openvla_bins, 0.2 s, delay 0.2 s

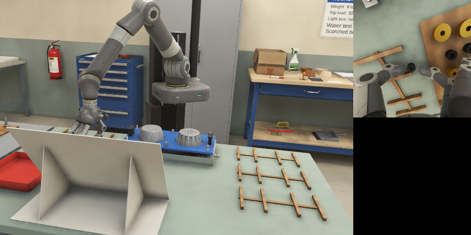R -391 112 1298, -6 96 29, -51 21 -83, 30, tips 0 -28 158, 30 122 160, 0 25 160, -30 124 157. Base. Camera 549, 4 -95 -32

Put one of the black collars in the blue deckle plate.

128 128 128 128 128 128 26 128 130 128 128 128 128 128 125 128 128 128 128 128 128 128
